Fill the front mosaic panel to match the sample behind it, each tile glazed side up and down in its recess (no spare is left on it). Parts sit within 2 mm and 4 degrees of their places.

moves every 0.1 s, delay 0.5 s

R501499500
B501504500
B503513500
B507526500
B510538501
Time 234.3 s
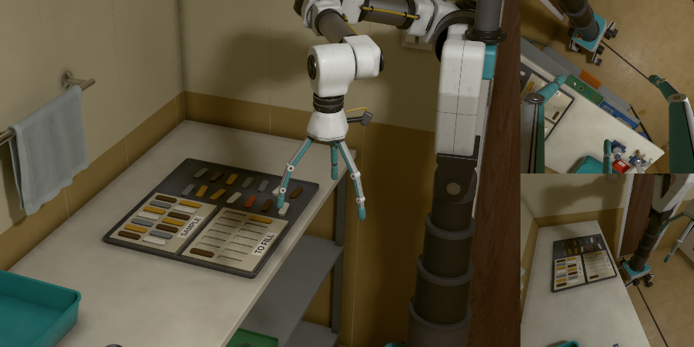C529 R531716617500600500473500404175t500404700i583548700m417548700e532639709

B513549501
B515557501
B516561500
B516561500
B516559501
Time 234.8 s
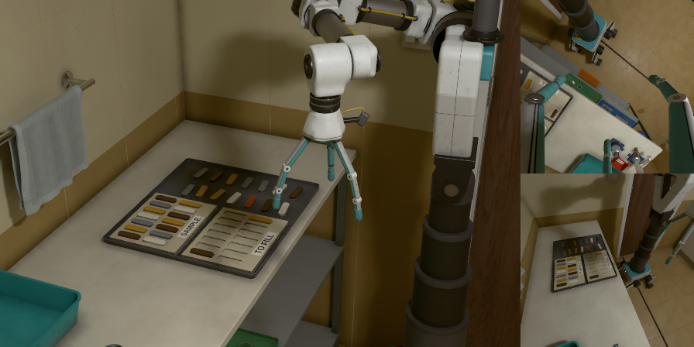C529 R529716615500600499473499404175t500404700i583548700m417548700e529640704

B515554501
B513547501
B511538501
B508528500
B504515500
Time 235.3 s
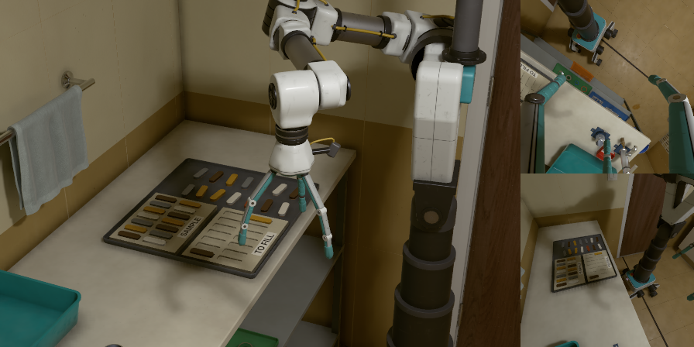C529 R511717581500600500473500404175t500404700i583548700m417548700e514640675

hold
hold
hold
hold
hold
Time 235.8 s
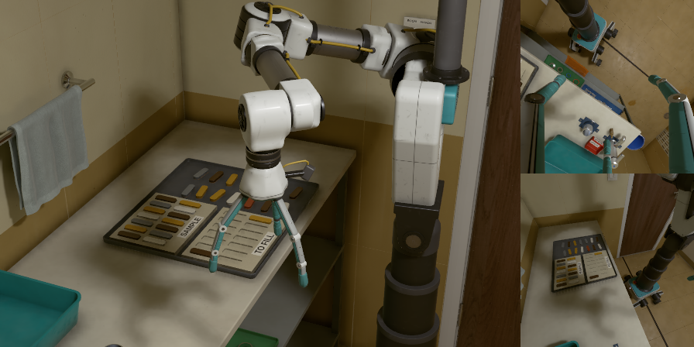C529 R500717562500600500474501404175t500404700i583548700m417548700e501639657

hold
hold
hold
hold
hold
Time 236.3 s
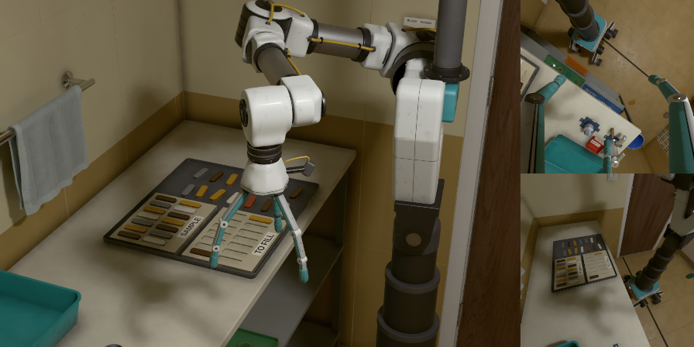C529 R501716565500600499474500404175t500404700i583548700m417548700e500639657

R499499504t500503500i498499500m502499500
R496500509500499500500t500508500i493496500m507496500
R491501518500497500500t500512500i490494500m510494500
R486502528500496500500t500511500i490494500m510494500
R481503540500495500500t500511500i491495500m509495500
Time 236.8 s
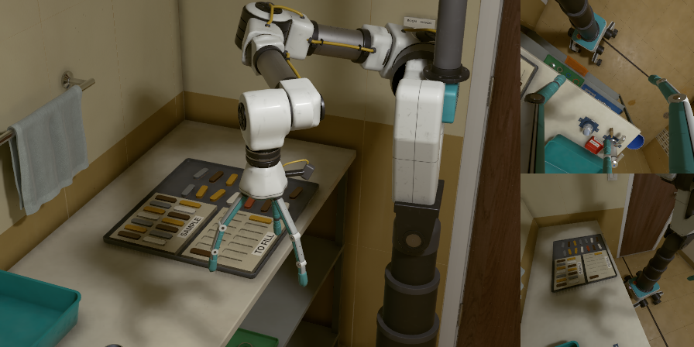C529 R500716563500600500474500404175t500404700i583548700m417548700e500639655

R478505551500494500500t500511500i490495500m510495500
R475509564500492500500t500511500i491495500m509495500
R473513574500490500500t500511500i491494500m509494500e498510571
R475517583500489500500t500511500i491494500m509494500e503512577
R478520587501489500500t500511500i490494500m510494500e509513580
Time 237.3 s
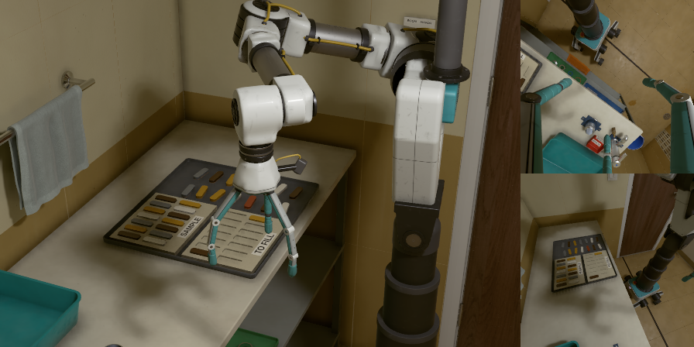C529 R496717570500600500477500403153t500418700i572541700m428541700e499640660

R484524589501489500500t500511500i490495500m510495500e515516580
R489526589501489500500t500511500i490495500m510495500e522516580
R494528588500489500500t500511500i490494500m510494500
R498528588501489500500t500512500i490494500m510494500
R503529587501489500500t500512500i490494500m510494500
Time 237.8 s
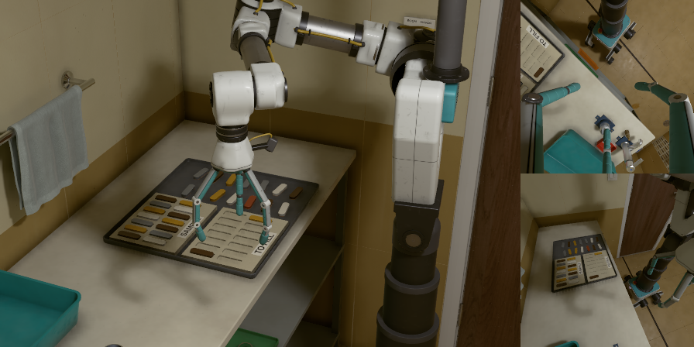C529 R484723600500600499491499400118t500436700i557533700m443533700e497644688

R508530586501489500500t500512500i490494500m510494500e547518569
R513531586501489500500t500512500i489494500m511494500e553517565
R517530586501489500500t500512500i489494500m511494500e560517563
R522529585501489501500t500506500i491495500m509495500e566517558
R526529583501489500500t500504500i495497500m505497500e572516553
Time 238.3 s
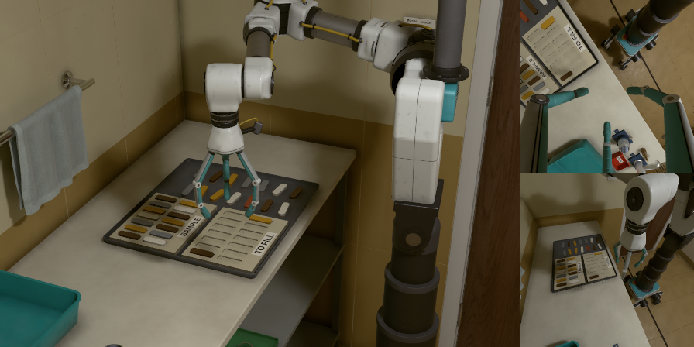C529 R480734636500600499506499400086t500452700i543525700m457525700e507652724

R531528582501488500500t500504499i496498499m504498499e577514547
R535526581501488500500t500509498i492495498m508495498e581513540
R538525578501489500500t500501500i499499500m501499500e586511535
R540522574501490500500e584509526
R539518565501491500500t500495501i504502501m496502501e578508518
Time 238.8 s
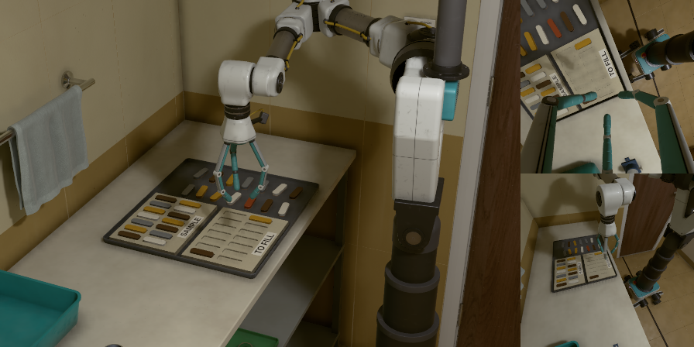C529 R486749679500600499524499403048t500470700i526515700m474515700e531660753

R535514556501491500500t500498500e568505511
R531511544501493500500e556502506
R525507534501495500500e546501503
R517504523501496500500
R511503515
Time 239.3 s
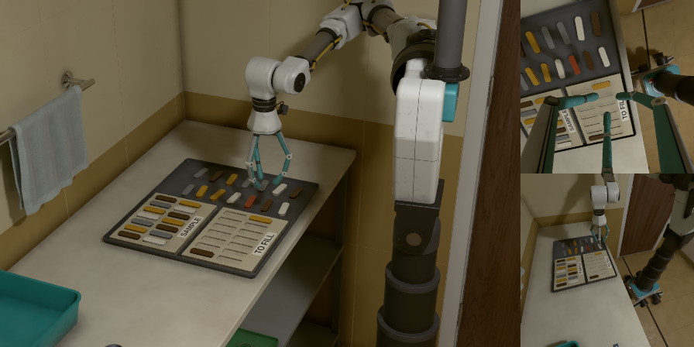C529 R501760715500600499540499409041t500473700i523513699m477513699e566665771

R506504507
R503506502
R501507499
R501506499500500500500
R500503499
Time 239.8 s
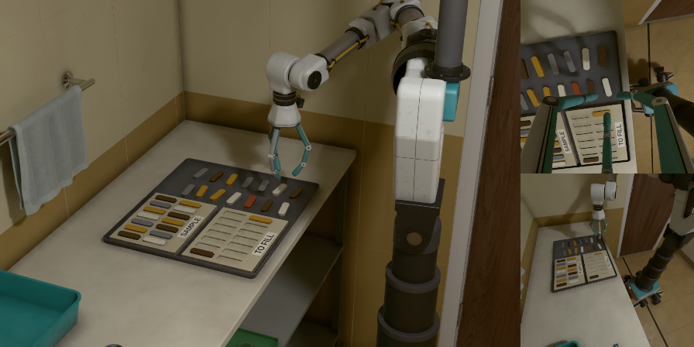C529 R512764732499600500548500412043t500472699i524514700m476514700e590667774

hold
hold
hold
hold
R501499498
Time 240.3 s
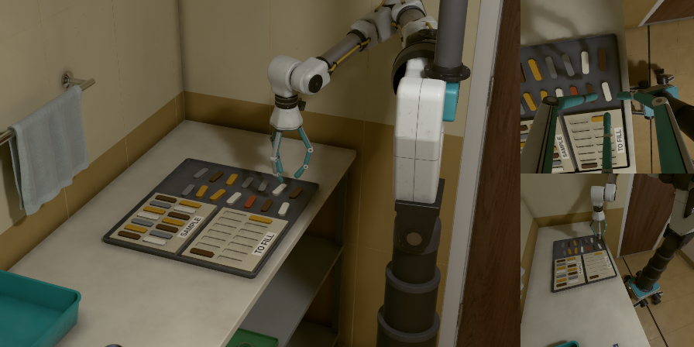C529 R514768734500600500549500413043t500472699i524514700m476514700e591667774

R501498497
R501498496
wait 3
R501502499500494500500
R501506498500487500500
R502513498500477500500
R502518498500470500500
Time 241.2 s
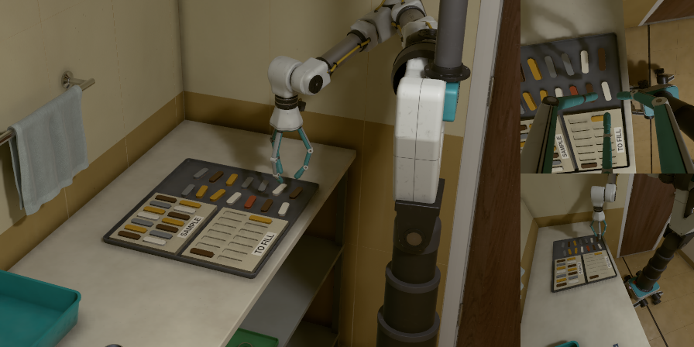C529 R514768734500600500549500413043t500472699i524514700m476514700e591668774

R502522498500464500500
R501522497500463500500
R501521497501465501500
R501518497500470501500
R502513498500479501500
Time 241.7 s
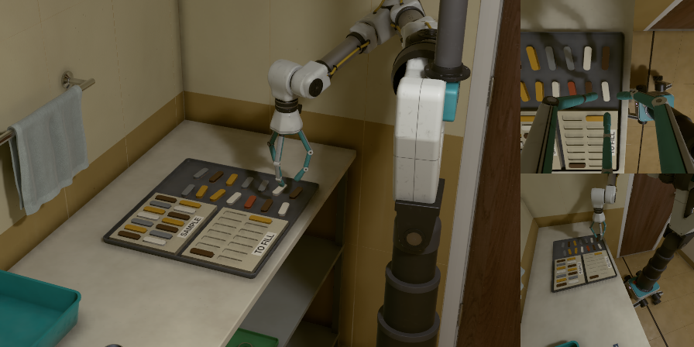C529 R514771733500600500564500423043t500472699i524514700m476514700e591668774

R501509498500487500500
R501508498500493500500
R501507499
R501505499
hold
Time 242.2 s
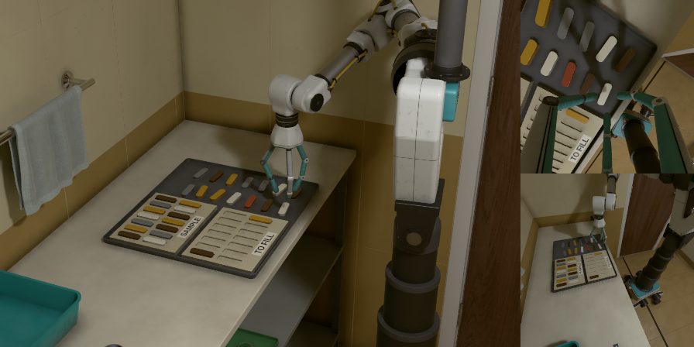C529 R514780733500600500592500462043t500472699i524514700m476514700e588671774

hold
hold
hold
R499501499
R498503499501501500500
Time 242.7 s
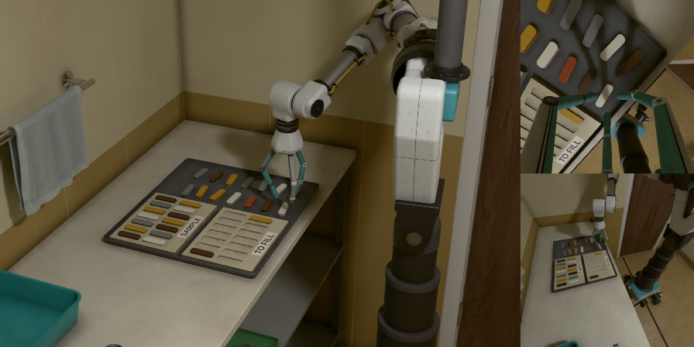C529 R514784733500600499597500474043t500472699i524514700m476514700e586672774

R499505499e495498500
R500506498e497499500
R500505499
R501506499
R500506499
R501506499
R500505499
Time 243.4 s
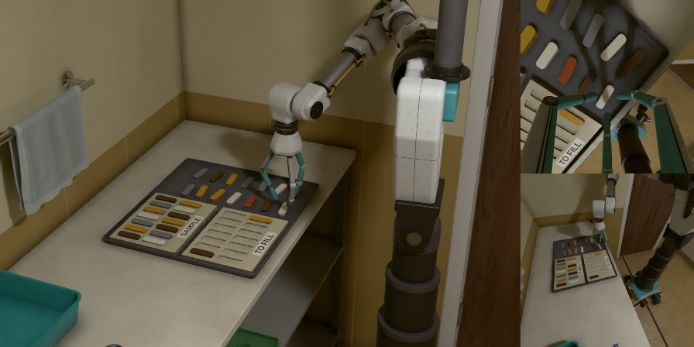C529 R514785733500600500596500473043t500472699i524514700m476514700e585672774

R501505499
R501506498
R501506498
R500506498
R500506499
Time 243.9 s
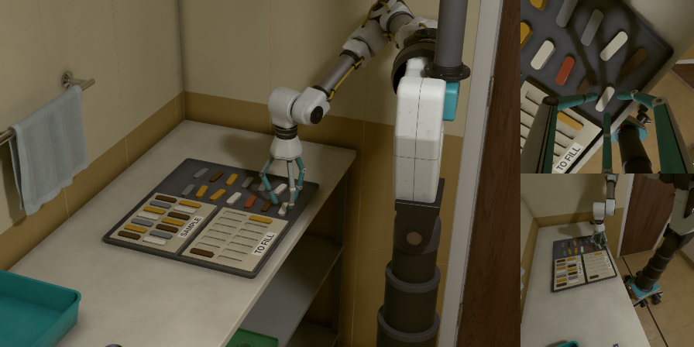C529 R514789733500600500596500473043t500472699i524514700m476514700e583673773

R501506499
R501506499
R501499499
hold
hold
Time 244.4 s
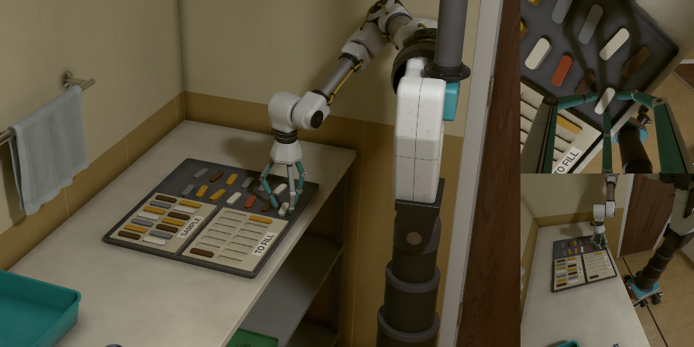C529 R514792733500600500596500473043t500472699i524514700m476514700e582674773

hold
hold
Ri500501500
hold
hold
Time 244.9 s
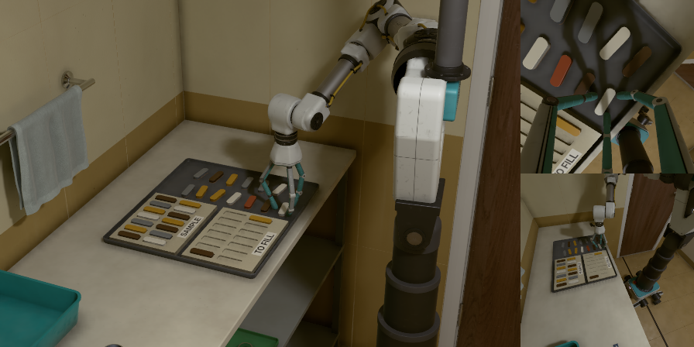C529 R514793733500600500596500473043t500472699i524514699m476514699e582674773

R501500499t500503500i497499500m503499500
Rt500509500i492495500m508496500
Rt500501500i497499500m503499500
Rt500505499i492495498m510495498
R500501500500500500500t500506498i492495497m512494497
hold
Rt500506499i495497499
Rt500506499
Ri497497500m502497500
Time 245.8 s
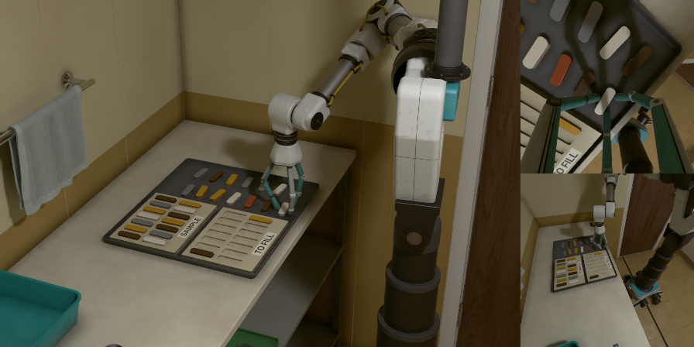C529 R514792732500600500596500473035t500478699i520512699m477513700e582674773

Rt500506499m502496500
Ri497496499
Rt500507499
hold
Ri497495499m503495499
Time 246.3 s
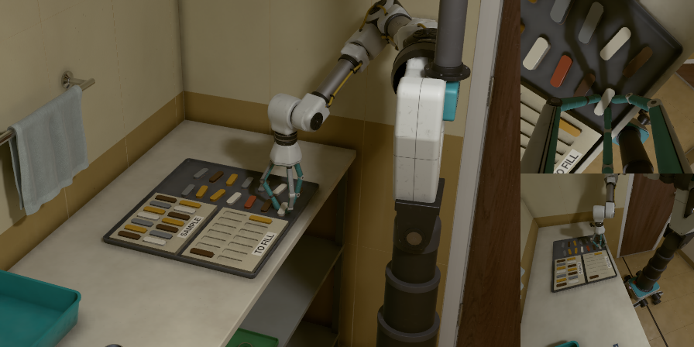C529 R513793733500600500596500473022t500480698i513508697m487509698e582674773

R501498498
R501491499
R500484498500501500500
R497478494500504500500
R493478487500509500500
R488482477500516500500
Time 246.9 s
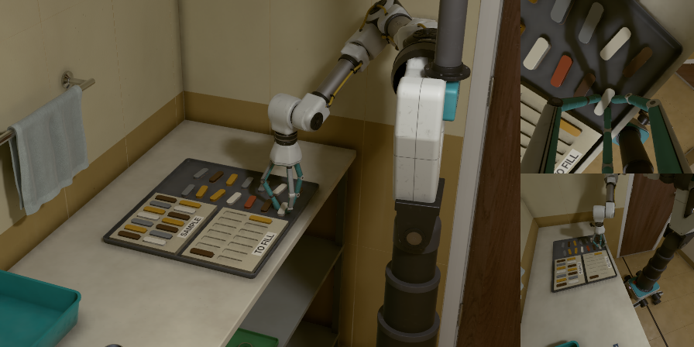C529 R513793733500600500596500473021t500480699i513508698m487508698e582674773

R482486468500523500500
R478491459500529500500t500508498i498495499m502495499
R475494453500534500500e455506491
R472497448500538500500
R469498445500541500500
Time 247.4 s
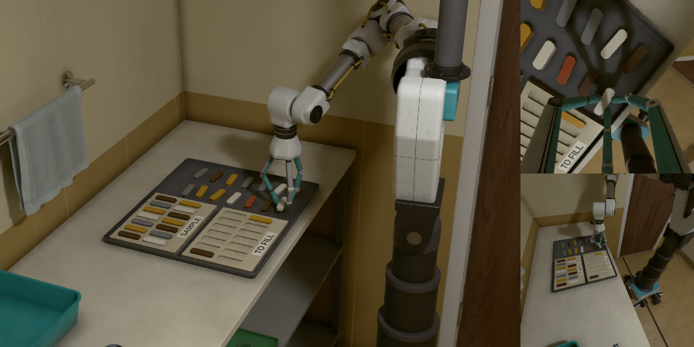C529 R513787731500600500595500469021t500480699i513508698m488508699e583673773

R469499443500543500500
R469499443500543500500
R470499445500542500500
R471498447499541500500e455515472
R473498450499538501500i499494499m501495499
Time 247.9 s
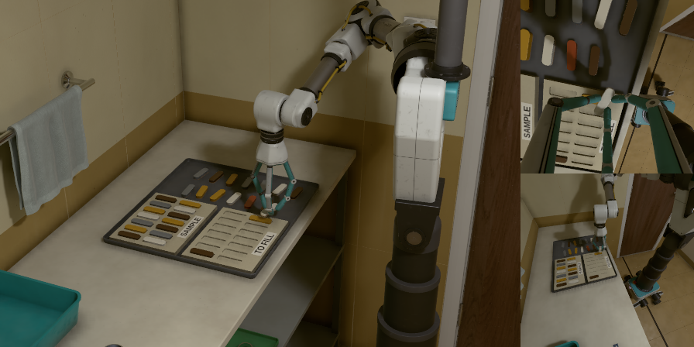C529 R503783714500600500572500431021t500480699i513508698m487508699e566675770

R475498454500535501500
R479499460500530501500
R482500466500526500500
R486501473500520500500
R489503479499515500500
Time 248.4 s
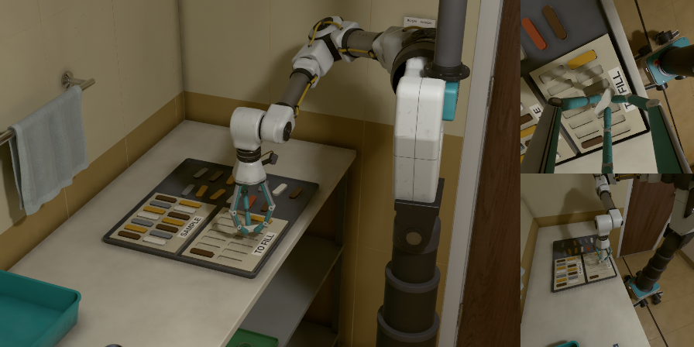C529 R489783689500600500516500401021t500480699i513508698m487508699e542683759

R494506486500510501500
R496507492500506501500
R499507496
R500507498500501500500
hold
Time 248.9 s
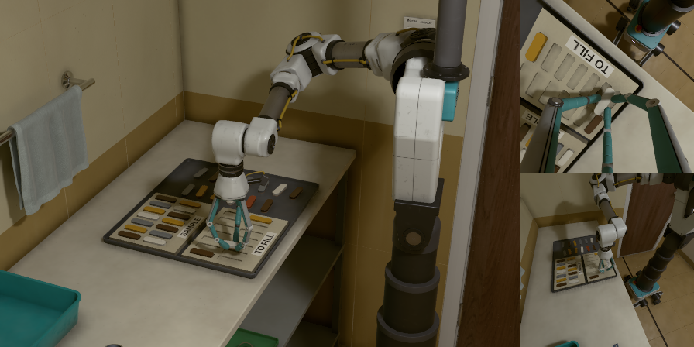C529 R480783673500600500472500404021t500480699i513507698m487508699e528689747

hold
hold
hold
hold
hold
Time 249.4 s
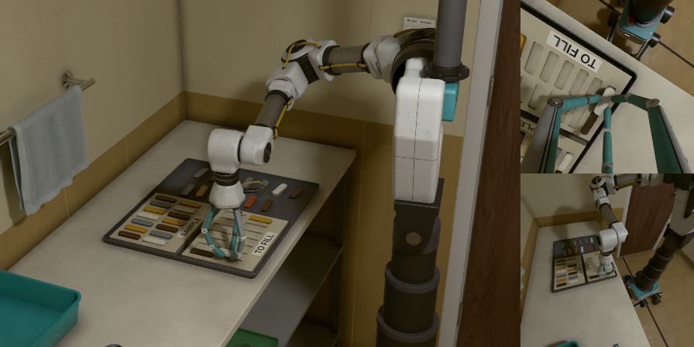C529 R478786669500600500463500407021t500480699i513507698m487508699e526692744

R501499500
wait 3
R500502498500501500500
R499504497500502500500
R499505497
R500504498
